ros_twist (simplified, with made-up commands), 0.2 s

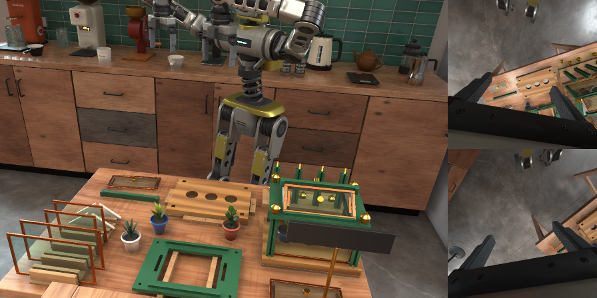R 339 -216 407, 0 0 -100, 0 100 0, 110. L 383 122 426, 0 0 -100, 0 100 0, 110. Base. Camera 1348 946 735, -69 -56 -46, -65 76 5

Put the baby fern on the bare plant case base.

right_twist: {linear: {x: 0.000, y: 0.000, z: 0.000}, angular: {x: 0.00, y: 0.00, z: 0.00}}
right_gripper: {position: 0.110}
left_twist: {linear: {x: 0.000, y: 0.000, z: 0.000}, angular: {x: 0.00, y: 0.00, z: 0.00}}
left_gripper: {position: 0.110}
cmd_vel: {linear: {x: 0.197, y: 0.000}, angular: {z: -0.01}}
